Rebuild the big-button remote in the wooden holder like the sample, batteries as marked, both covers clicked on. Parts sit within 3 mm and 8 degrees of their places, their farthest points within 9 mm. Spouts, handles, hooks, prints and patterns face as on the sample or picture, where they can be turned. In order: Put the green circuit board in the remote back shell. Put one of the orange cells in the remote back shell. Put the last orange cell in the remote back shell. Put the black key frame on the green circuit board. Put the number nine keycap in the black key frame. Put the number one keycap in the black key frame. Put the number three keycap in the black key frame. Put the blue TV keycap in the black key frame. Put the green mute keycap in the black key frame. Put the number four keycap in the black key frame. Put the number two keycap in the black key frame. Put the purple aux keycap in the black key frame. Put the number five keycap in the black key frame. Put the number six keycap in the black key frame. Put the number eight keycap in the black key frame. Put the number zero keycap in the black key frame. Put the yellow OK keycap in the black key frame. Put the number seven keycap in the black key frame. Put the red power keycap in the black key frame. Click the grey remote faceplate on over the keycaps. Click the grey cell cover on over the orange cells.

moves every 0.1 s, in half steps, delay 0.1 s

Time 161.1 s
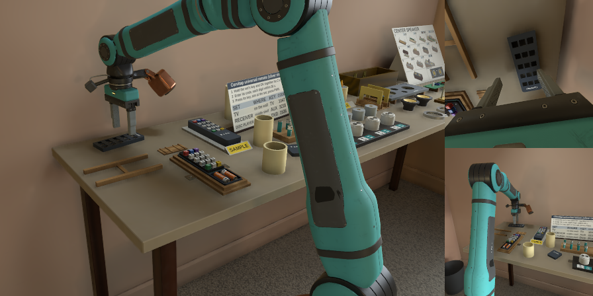C523 R429607525500600499429501570074

hold
hold
hold
hold
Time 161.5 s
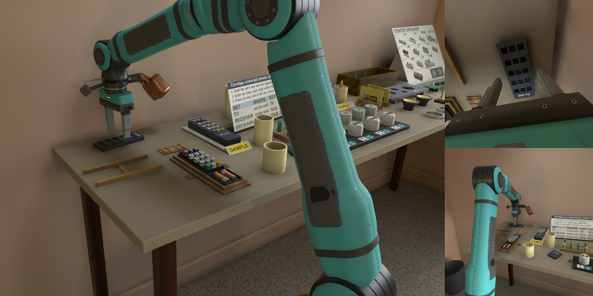C523 R427610526500600500428500570074

R502506499
R502514499
R502524499
R502526499
R503526501
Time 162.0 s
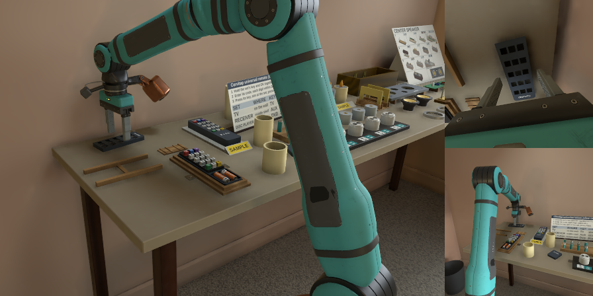C523 R427612526500600500428500570074

R503520501
R503512501
R502504499
hold
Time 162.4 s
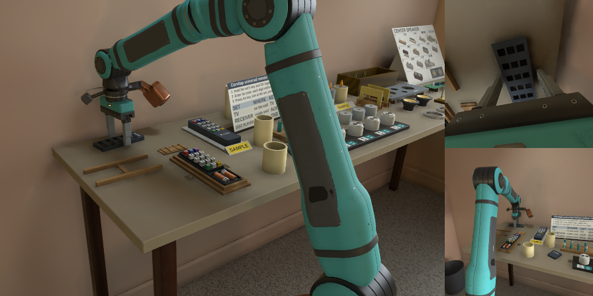C523 R427616526500600500428500570074

R502498499500500500472
hold
hold
hold
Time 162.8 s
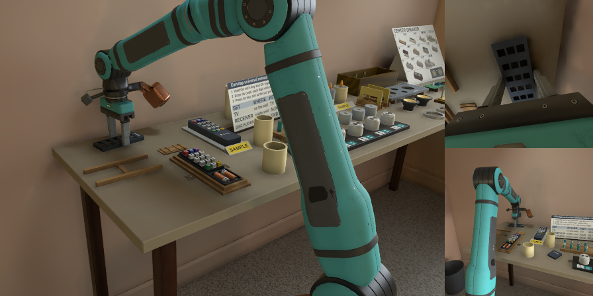C523 R427616526500600500428500570057

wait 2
R503484498
R503468498
R507434496500498500500
R515408490500494500500
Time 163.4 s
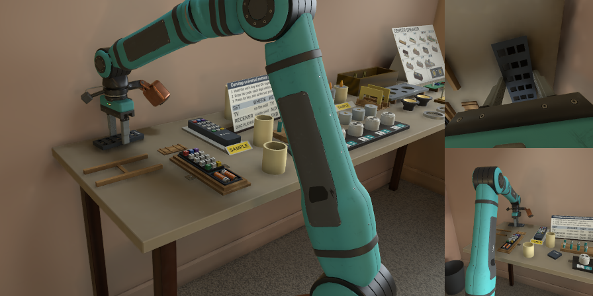C523 R428614526500600500428500570056

R537390476500482500500
R564390459500468500500
R591412441500454500500
R609442429500444500500
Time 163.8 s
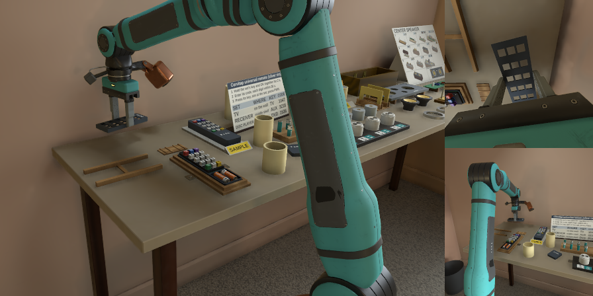C523 R433598522500600500421500562056

R620470420500438500500
R625486417500434500500
R626494419500430500500
R627498420500428500500
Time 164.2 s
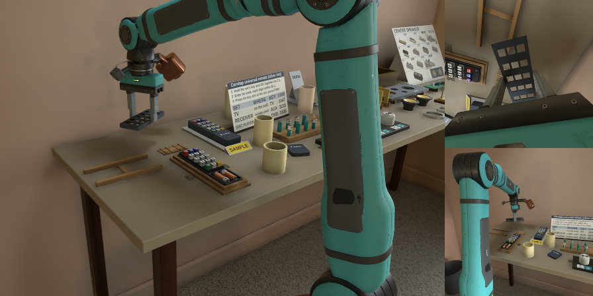C523 R454593508500600500404500527056

R626498423500422500500
R626498426500418500500
R623500428500412500500
R619508433500408500500
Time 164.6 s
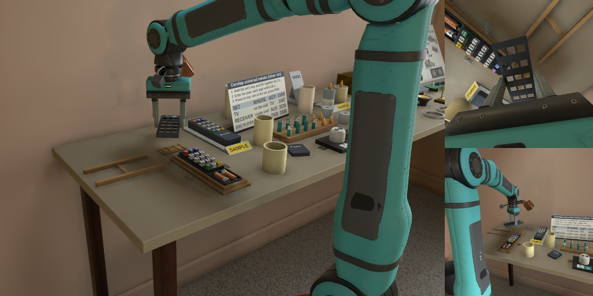C523 R474593497500600500401500483056

R607530440500412500500
R592554450499424498500
R563570464499448498500
R536570479499470498500
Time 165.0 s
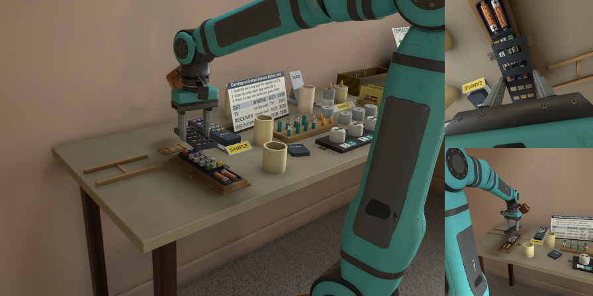C523 R488598489500600500416500446056

R515556490
R507542496
R502522499501498502500
R502510499
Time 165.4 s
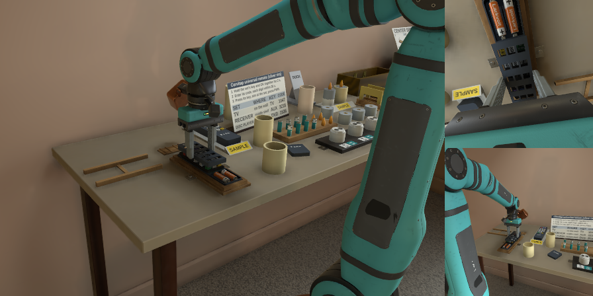C523 R491608487501600499421500438056

hold
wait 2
R502500499500502500500
R502502499
R501504497
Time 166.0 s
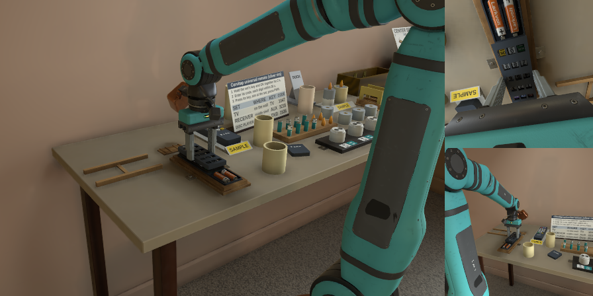C523 R491609487500600500421500438056

R501506497
R501508497
R502508499
R502510499
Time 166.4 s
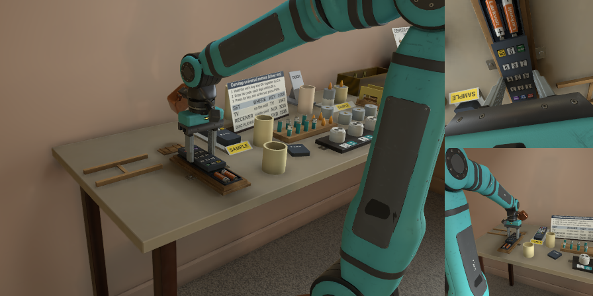C523 R491610487500600500421500439056

R502512499
R502512499
R502514499
R502516499
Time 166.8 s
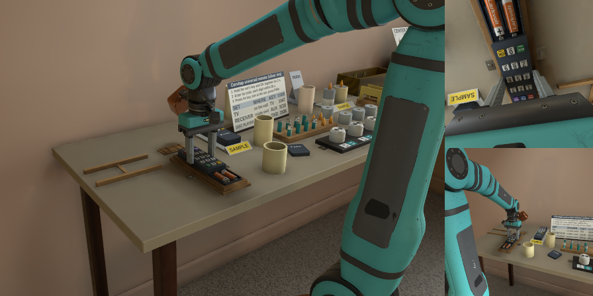C523 R491611487500600500421500439056

hold
hold
R502506499
R502500499500500500510
R502498499500500500508
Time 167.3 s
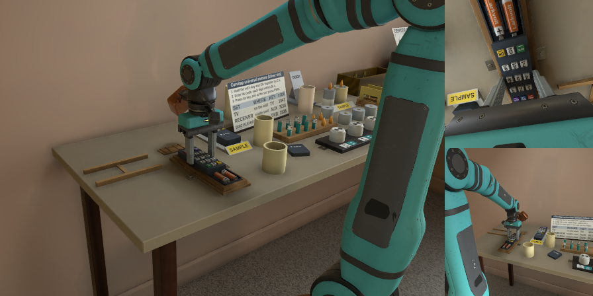C523 R491611487500600500421500439064

hold
hold
hold
hold
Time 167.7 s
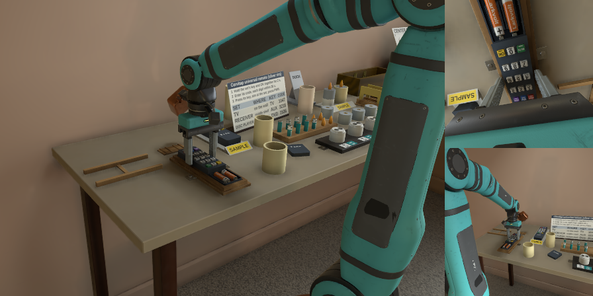C523 R491611487500600500421500439064

R502482499
R506464498
R523434502498504501500
R547414506498508501509
R587416513500516500500
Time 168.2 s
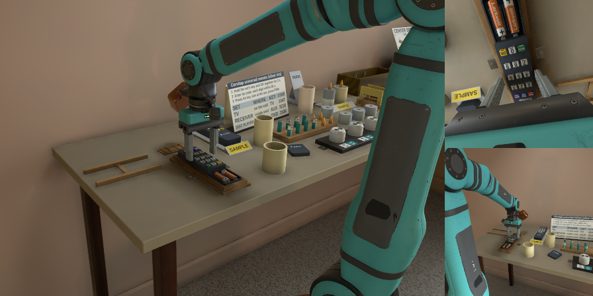C523 R492607487500600500421500439064

R622436519500522500500
R647464529502528499500
R655482538500530500500
R657494548502530499500
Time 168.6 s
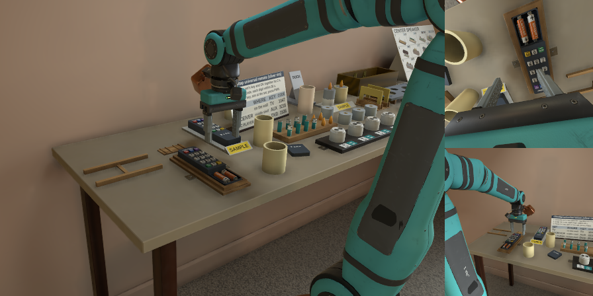C523 R507596490499600499415499447073

R655498559502528499500
R649500573501526497500
R646502582501526497500
R640508588501526497500
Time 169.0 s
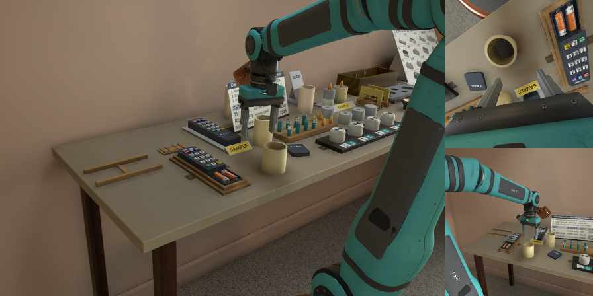C523 R534595500499600499407499463073

R636520588501524497500
R619544578501520497500
R598568563501516497500
R565574541
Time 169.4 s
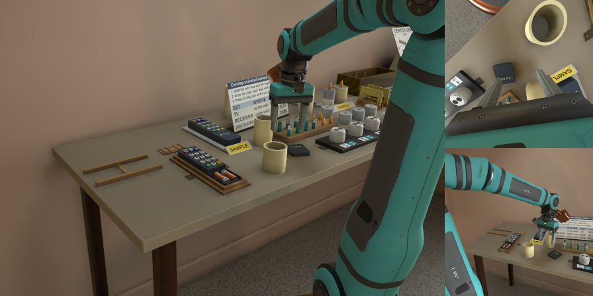C523 R555599514499600499403499476073

R536564522
R515540509502502499500
R504520502
hold
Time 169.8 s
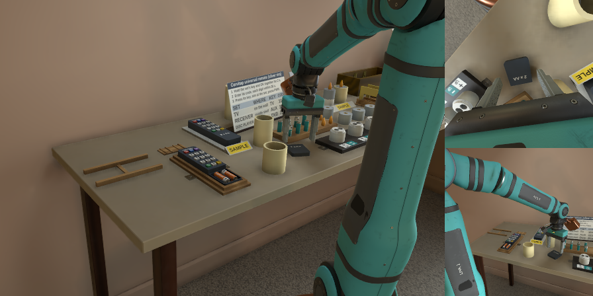C523 R561608518499600499402499479073

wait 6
R499498498
hold
hold
R499508498
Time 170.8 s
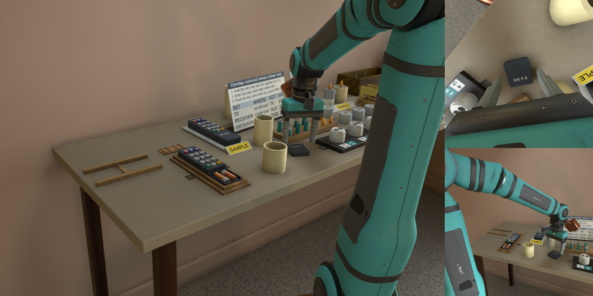C523 R561609518500600500402499479073

R499516498
R499526498
R501528497
R501526497
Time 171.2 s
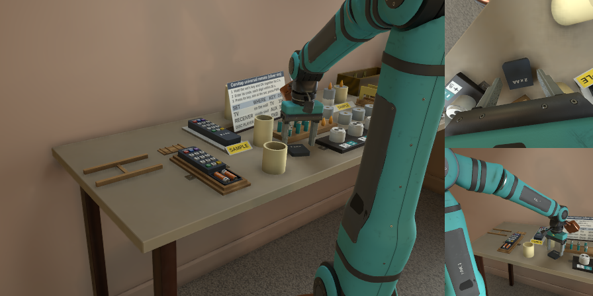C523 R561612518500600500402499479073

R501520497
R499512498
R500506500
hold
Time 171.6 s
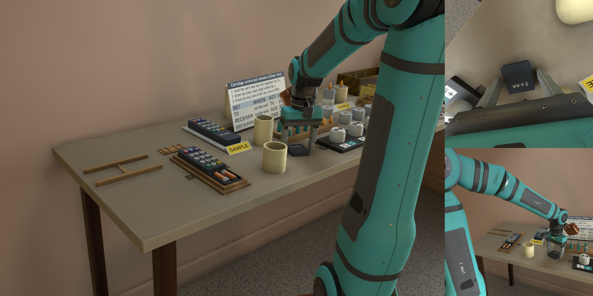C523 R561616518500600500402499479073

R502500499500500500473
R501498497
hold
hold
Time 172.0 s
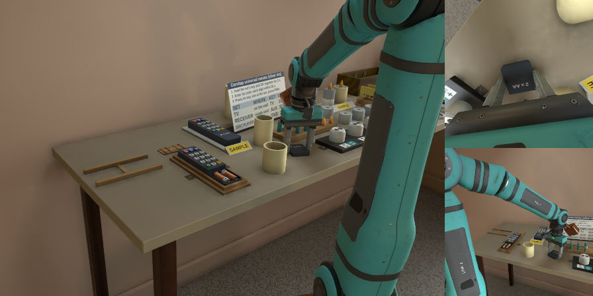C523 R561616518500600500402499479056

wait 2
R500486500
R502470499
R497438495
R489412486500498500500
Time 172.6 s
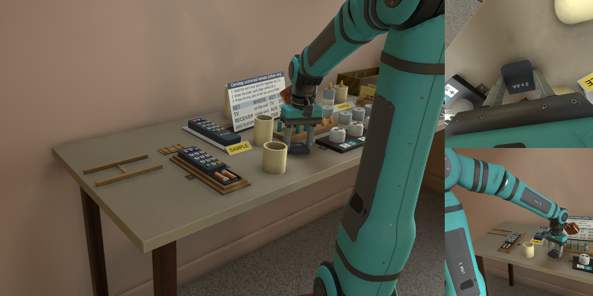C523 R561613518500600499402499479056

R469394467500492500500
R447394448500488500500
R425418425500482500500
R408446409500478500500
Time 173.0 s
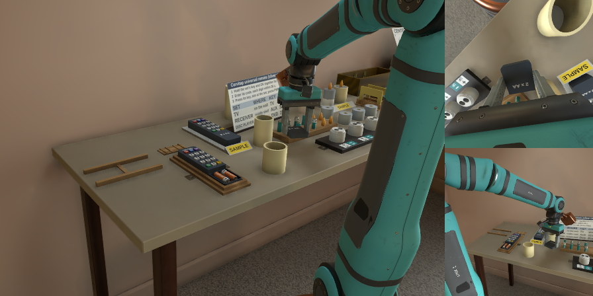C523 R556598513500600500403500475056

R399472399500474500500
R393488393498474501500
R392496391498474501500
R392500391498474501500
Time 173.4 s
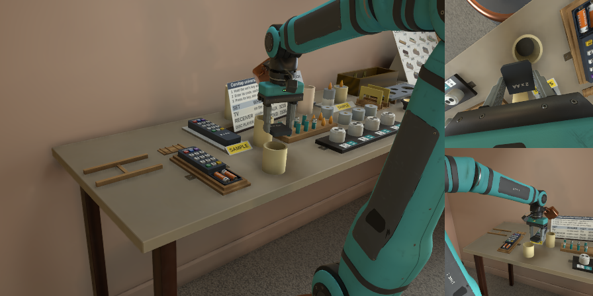C523 R540593498501600500407501462056

R392500391499472503500
R392502391499472503500
R393510393499474503500
R397526395498476501500
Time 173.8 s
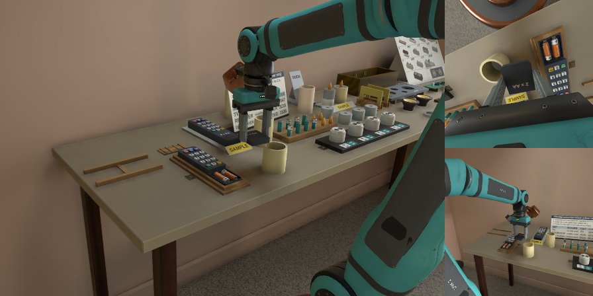C523 R523593481501600501414501449056

R412550412498480501500
R432568432498484501500
R458570458
R479558478498494501500
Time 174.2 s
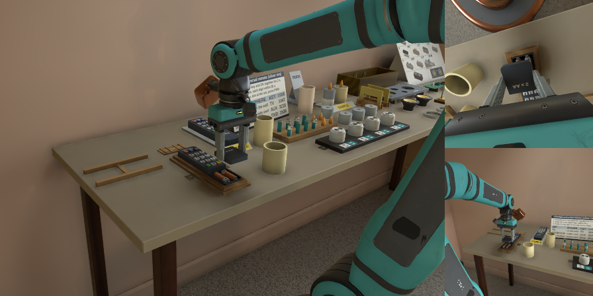C523 R509602467501600500421501439056

R492538491
hold
hold
R501500497
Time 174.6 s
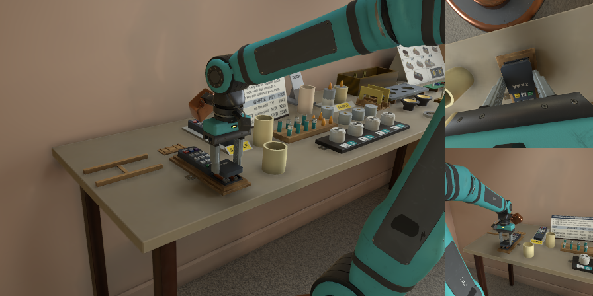C523 R507607466501600500421500438056

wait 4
R500500500
R500504500
R500510500
R501512497
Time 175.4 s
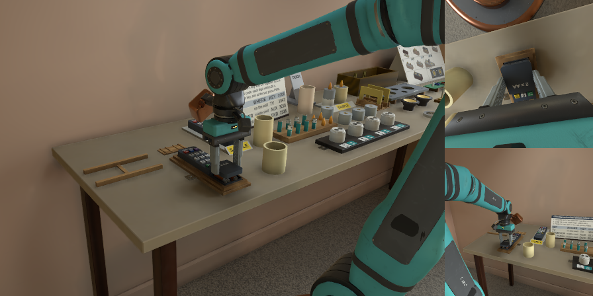C523 R507608466501600500421500438056

R501512497
R500510500
R498512501
R498512501
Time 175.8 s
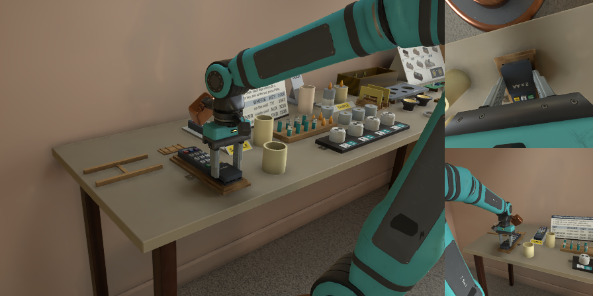C523 R507610466501600500421500438056

R500514500
R502514499
R502514499
R502514499500500500500
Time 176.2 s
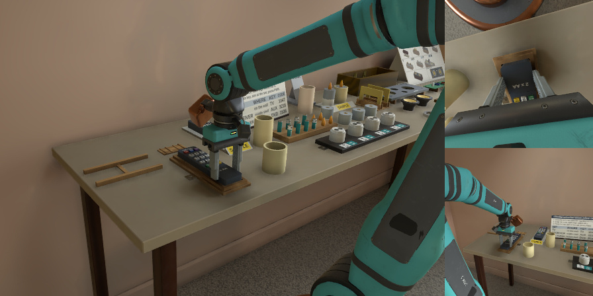C523 R507611466500600499421500438056

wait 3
R502506499
R502500499500500500510
R502498499500500500508
hold
R501494497
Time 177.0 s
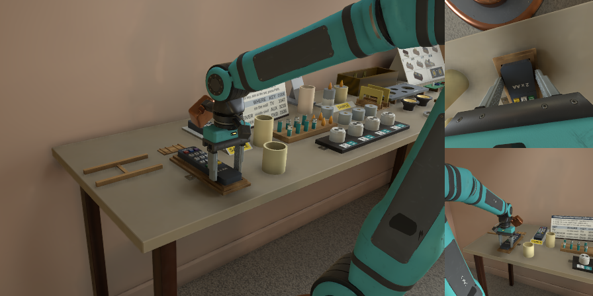C523 R507612466500600499421499438064

hold
hold
hold
R502486499
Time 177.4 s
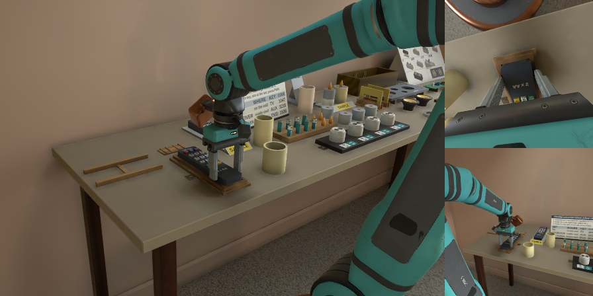C523 R507611466500600499421500438064

R502470499
R502438499502500499500
R502410499
R502390499
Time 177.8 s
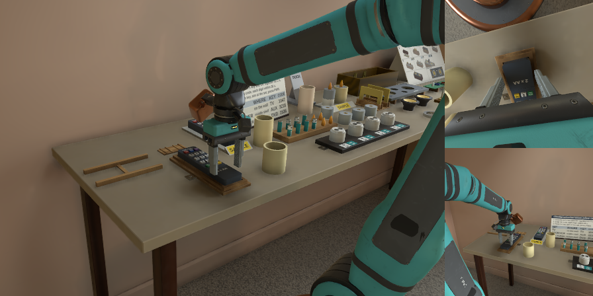C523 R507606466500600500421500438064

R502386499500500500516
R502406499
R502432499
R501460497
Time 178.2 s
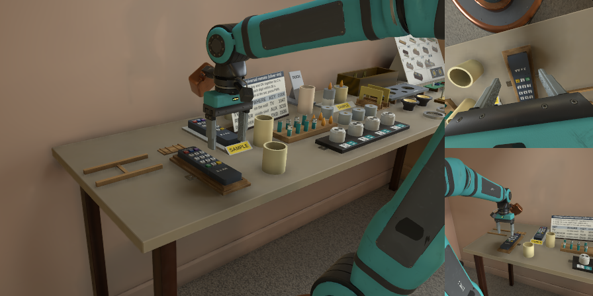C523 R507588466500600500421500438080

hold
hold
hold
hold
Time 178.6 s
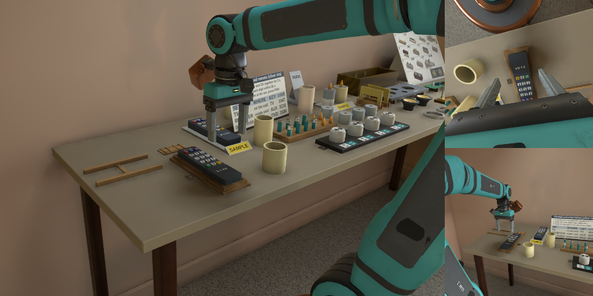C523 R507586466500600500421500438080

hold
hold
hold
hold
